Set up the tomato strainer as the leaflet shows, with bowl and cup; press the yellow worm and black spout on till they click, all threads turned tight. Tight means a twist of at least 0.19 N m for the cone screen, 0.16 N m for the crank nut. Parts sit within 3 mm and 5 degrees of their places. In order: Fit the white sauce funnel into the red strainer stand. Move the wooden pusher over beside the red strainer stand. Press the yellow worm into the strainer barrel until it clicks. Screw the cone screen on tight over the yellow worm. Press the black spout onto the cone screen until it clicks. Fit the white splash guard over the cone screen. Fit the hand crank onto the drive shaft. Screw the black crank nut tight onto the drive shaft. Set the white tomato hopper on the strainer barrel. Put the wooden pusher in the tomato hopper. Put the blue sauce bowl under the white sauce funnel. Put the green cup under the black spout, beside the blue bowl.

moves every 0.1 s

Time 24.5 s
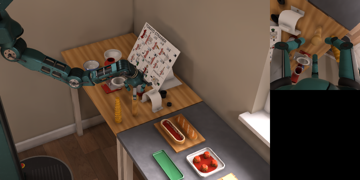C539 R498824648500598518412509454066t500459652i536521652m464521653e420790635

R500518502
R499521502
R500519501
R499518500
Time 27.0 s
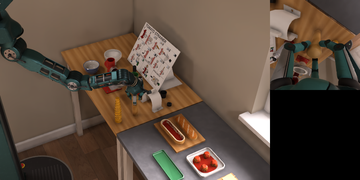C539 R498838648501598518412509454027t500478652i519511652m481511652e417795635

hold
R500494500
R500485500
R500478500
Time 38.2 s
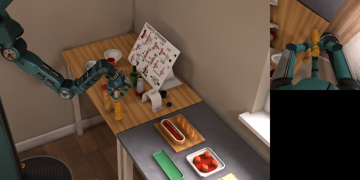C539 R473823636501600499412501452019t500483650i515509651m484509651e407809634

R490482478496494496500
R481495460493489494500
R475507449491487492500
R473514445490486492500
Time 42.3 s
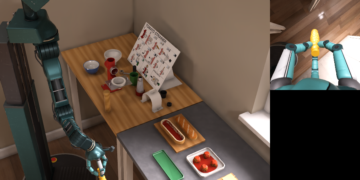C539 R456866541524591466443484419019t500483650i515509651m484509651e405825604

R500496505496494494500
R503493510491488488500
R503489516487484483500
R504485520484480480500
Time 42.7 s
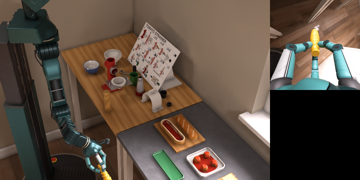C539 R458862546548578460456482412019t500483650i515509651m484509651e400829611

R504483523481478478500
R505483524480479477500
R506484526480479477500
R508484529480479477500
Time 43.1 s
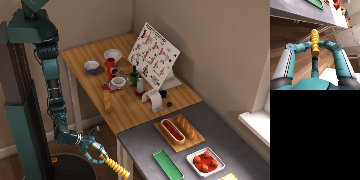C539 R461853557582544464477467408019t500483650i515509651m484509651e392833623

R509484531480479477500
R510484533479479477500
R512485534479480478500
R513485536479480478500
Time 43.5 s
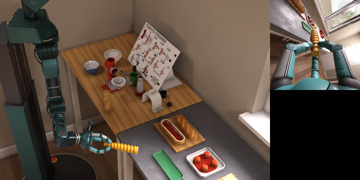C539 R466845572599503485489446417019t500483650i515509651m484509651e390834630

R513485537479479477500
R513486537479479477500
R513486537479480477500t500533478m541477460
R514486538479480477500
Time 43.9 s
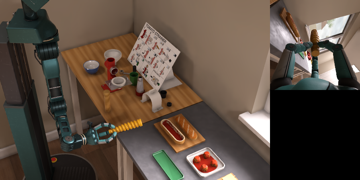C539 R471838590593469520490426433019t500483650i515509651m484509651e392834629

R514486539479480477500
R514487539480480476500
R514487538480480476500
R513488538480480476500
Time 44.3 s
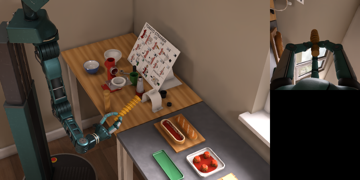C539 R476832608566451557477415452019t500483650i515509651m484509651e398832623

R513489538480480476500
R514489538481481476500
R514489539482481475500
R514491539482481475500
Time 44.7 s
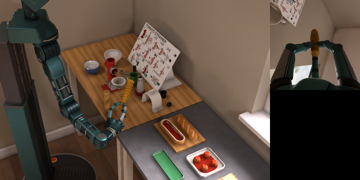C539 R481827627525452584456417466019t500483650i515509651m484509651e410829617

R513492539482481475500
R513494539483480474500
R512496540484480474500
R511497542485480474500
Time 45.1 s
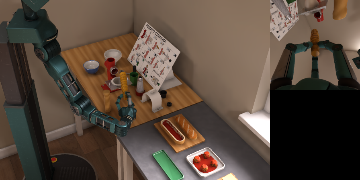C539 R485826645481473595435431468019t500483650i515509651m484509651e426822617

R509499544487480475500
R507499544489481476500
R503500537492486482500i458477459m541477460
R499501528495491489500
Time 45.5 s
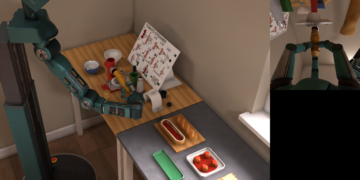C539 R486826662453497588425448458019t500483650i515509651m484509651e437817624

R498501514497496495500
R499500504
R500499499501500500500
hold
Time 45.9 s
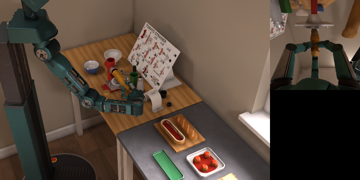C539 R485826664450500587425450457019t500483650i515509651m484509651e437817626

hold
hold
hold
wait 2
R499501504
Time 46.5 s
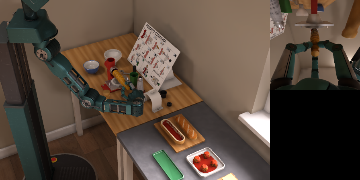C539 R485826664451500587425450457019t500483650i515509651m484509651e437817626

R498501507
R498501507501500501500
R498500505
R497500504
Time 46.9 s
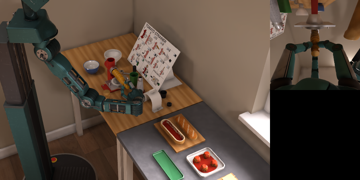C539 R485827667450499587425450457019t500483650i515509651m484509651e436818627

R498500503
R498500503
R498500503
hold
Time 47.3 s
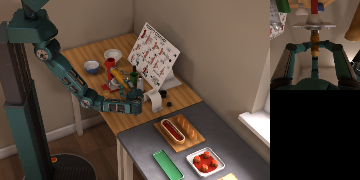C539 R483827668451499587425450457019t500483650i515509651m484509651e435819628

R500499501
hold
hold
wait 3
R496500508
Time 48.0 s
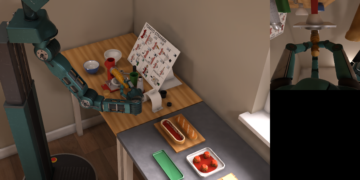C539 R484827669451499587425450457019t500483650i515509651m484509651e435819628

R492500516
R489500519
R489500519
R490500519
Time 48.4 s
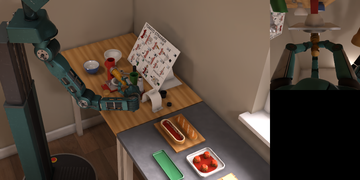C539 R479827676450499587425450457019t500483650i515509651m484509651e430823632

R490500519
R490500519t500532479i458477459m542477460
R490500518i458477459m542477460
R492499516i458477459m542477460
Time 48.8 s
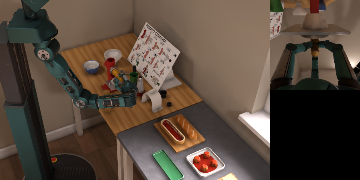C539 R475827684451499587425450457019t500483650i515509651m484509651e425826636

R493499513i458477459m542477460
R494500511i458477459m542477460
R493500513i458477460m542477460
R490500517i458477460m542477460
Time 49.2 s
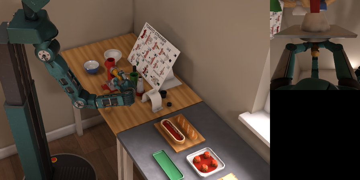C539 R474827687451498587425450457019t500483650i515509651m484509651e423827637

R488500520t500534476i459476461m541476462
R488500520
R489500520
hold
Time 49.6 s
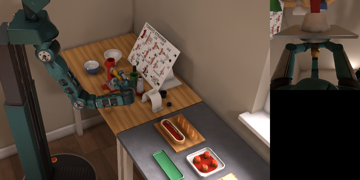C539 R474827687452498588425450458019t500483650i515509650m484509650e422828637

hold
hold
hold
hold
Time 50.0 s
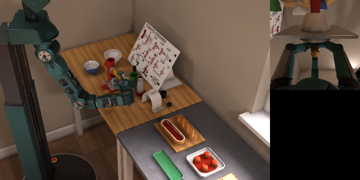C539 R473827687452498588425450457019t500483650i515509650m484509650e422828637

R492500514
R495500507
R498500502
R500500498
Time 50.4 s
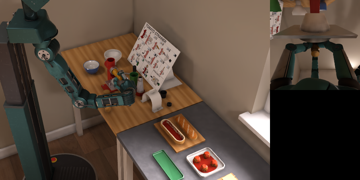C539 R474827687451498587425450457019t500483650i515509651m484509651e423827637

R501500498
R500500498
R500500497
hold
hold
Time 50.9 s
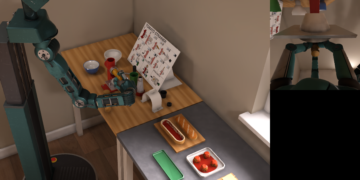C539 R474827687450498587425450456019t500483650i515509651m484509651e424827637

hold
R501500497
hold
R501500497
hold
Rt500526484i466480473m534481474
R501500497t500510495i487492493m513492493
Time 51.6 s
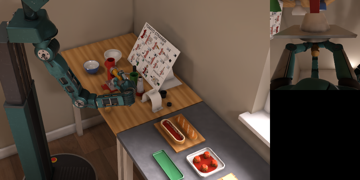C539 R474827687451498587425450456019t500483650i516509651m484509651e424827637

Rt500499500i500500501m500500501
Rt500499500i501500500m499500500
Rt500499499i501501499m499501499
Rt500499499i501501499m499501499
Rt500494500i506503499m496503499
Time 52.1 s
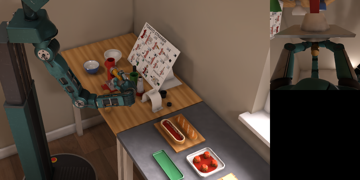C539 R474827686451498587425450457025t500480650i518510651m481511651e424827636

Rt500490501i508505500m492504500
R500500500t500492502i507504501m494504501
hold
R501500499t500498501i502501501
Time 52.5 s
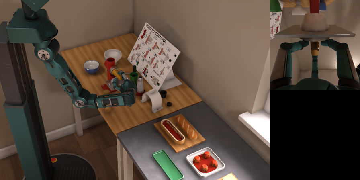C539 R474827686451498587425450457042t500471652i525514652m475515652e424827636

R505500490
R510499481
R512499477
R511500478
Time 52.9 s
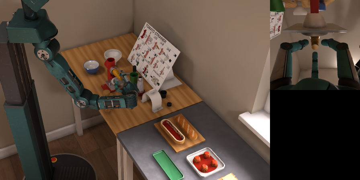C539 R477827679451498587425450457043t500470652i526515652m474515652e428824633

R506500487
hold
R500500501
hold
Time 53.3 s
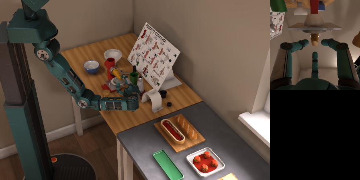C539 R479827676451498587425450457043t500470652i526515652m474515652e430823632

hold
R500500500
hold
hold
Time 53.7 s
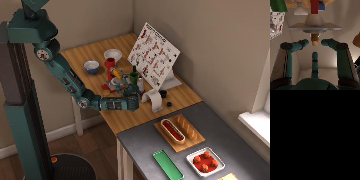C539 R479827676451498587425450457043t500470652i526515652m474515652e430823632

R507498500492500496500t500497500i503502500m497502500
R515496500483499492500
R522495502476499489500
R526496506471499486500
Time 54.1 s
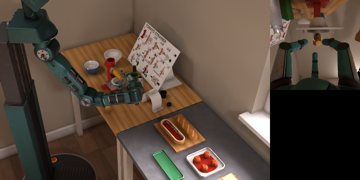C539 R485826676451523584420450467049t500467652i528516652m472516652e436820633

R527498512469499485500
R525500516468500484500
R523502519468500484500
R522502522468501483500
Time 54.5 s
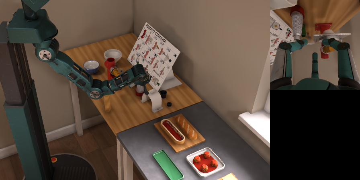C539 R496828682462569561409461488050t500467652i529517652m471516652e445813643

R519501525469502482500
R516499527469501482500
R511496529470500483500
R506494529472500484500
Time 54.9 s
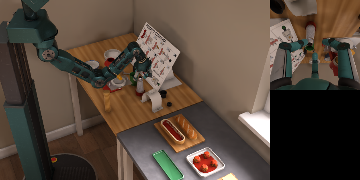C539 R504828693486596523401485502050t500467652i529517652m471517652e445809662

R502495523478500487500
R500496516485500491500
R500498507493500495500
hold
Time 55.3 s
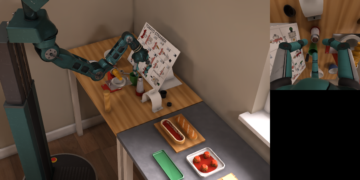C539 R505826701501600500400501503050t500467652i529517652m471517652e441808674

hold
hold
hold
hold
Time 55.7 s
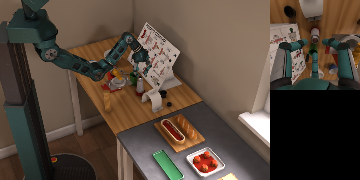C539 R505826700501600500400501503050t500467652i529517652m471517652e441808673

hold
R500500500
hold
hold
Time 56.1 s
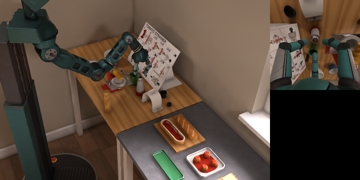C539 R505826700501600500400501503050t500467652i529517652m471517652e441808673

R500508499
R501517497500500501500
R501519497
R500516499
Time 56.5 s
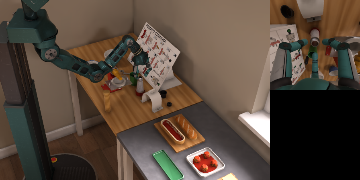C539 R505832699500600500400500503050t500467652i529517652m471517652e440810672

R500513500
R500510500
R500506500
hold
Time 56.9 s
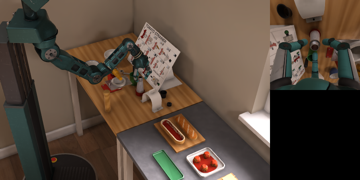C539 R505836699500600500400500503050t500467652i529517652m471517652e438812671

hold
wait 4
Rt500505500i495497500m504498500
Rt500511500i491495500m509495500
Rt500511500i490494500m510494500
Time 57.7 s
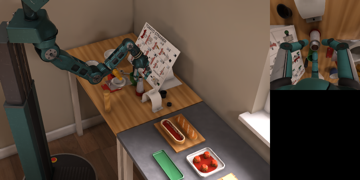C539 R505836699500600500400500503042t500472652i525515652m474515652e438812671

Rt500512500i490494500m510494500
Rt500504499i494497498m505497498
Rt500516492i480488488m519489489
Rt500529482i465480472m534480473
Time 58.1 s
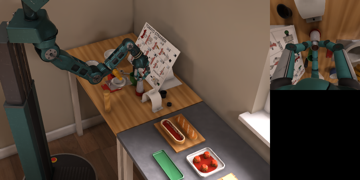C539 R505836699500600500400500503023t500481652i517510651m483510651e438812671

Rt500536475i458476461m541476462
hold
hold
R500493500i460477463
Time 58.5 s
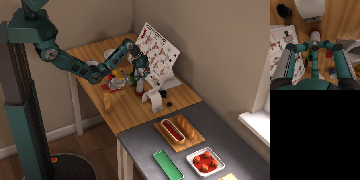C539 R505836699500600500400500503019t500483651i515509650m484509650e438812671

R500483500
R500476500500500499500
R501472500
R503467502503500494500
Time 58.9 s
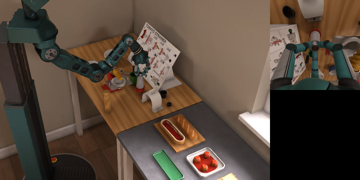C539 R505827700501600500400501503019t500483651i515509650m484509650e441808673

R508460505506500486500
R511455506509500481500
R512453507510500479500
R510460506509500481500
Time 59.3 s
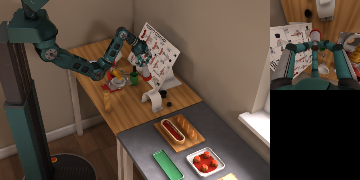C539 R510808702526596513403526505019t500483651i515509650m484509650e441808674

R507471504507500486500
R504483502504500492500
R501493501502500497500
R500498501501500499500
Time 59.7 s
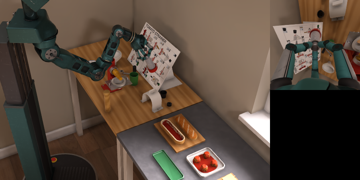C539 R513799704539590520408538507019t500483651i515509650m484509650e441808674

hold
hold
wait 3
B500500498
B499500492
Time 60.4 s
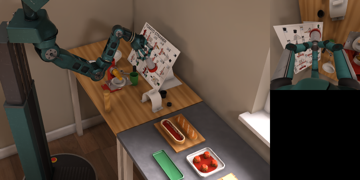C539 R513799704539590520408539507019t500483651i515509650m484509650e441808674

B499500482
B498500472
R500500498 B498500463
B497500454
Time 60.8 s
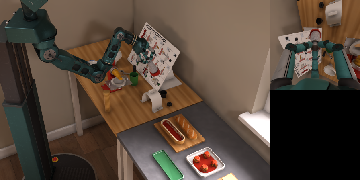C539 R516800692541590516409539515019t500483651i515509650m484509650e442808668

R500499498 B497500447
B497500441
B497500435
R500500499 B496500429
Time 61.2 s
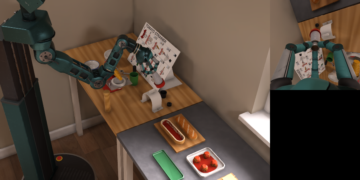C539 R522800665543590509413539531019t500483651i515509650m484509650e444808654

B495500425
B495500423
B496500421
R499499500500501500500 B496500420
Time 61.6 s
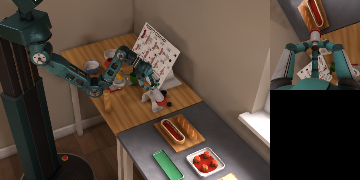C539 R521800628544590499423539550019t500483651i515509650m484509650e443808636

B495500420
B495500422
B496500425
B496500428
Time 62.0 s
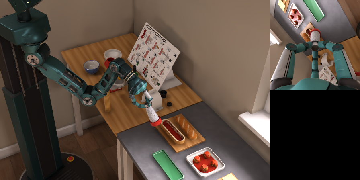C539 R511800592542590488437538568019t500483651i515509650m484509650e438808618

B496500433
B496500439
R501500501 B497500447
B498500454
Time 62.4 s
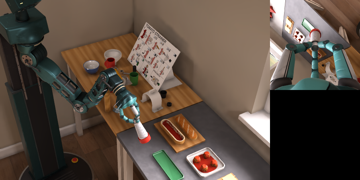C539 R498800566539590480451538578019t500483651i515509650m484509650e430808605

B498500462
R500499501 B498500471
R500499501 B499500481
B499500490
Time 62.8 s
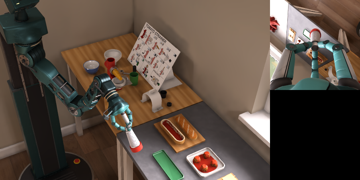C539 R489800554537590477459538583019t500483651i515509650m484509650e426808600

R501500501499499500500 B501500497
B507500500
R501500500500500500500 B516500501
R501501498 B524500501
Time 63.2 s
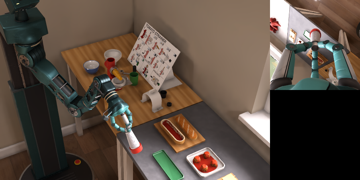C539 R490799552537590476459539582019t500483651i515509650m484509650e427808597

B531500501
B538500501
B545500501
B551500501
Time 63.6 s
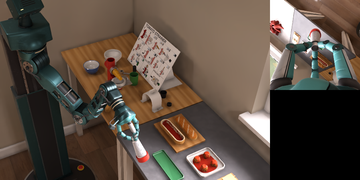C539 R499799538537590476459539582019t500483651i515509650m484509650e436808583

B556500501
B561500501
B564500501
B567500501
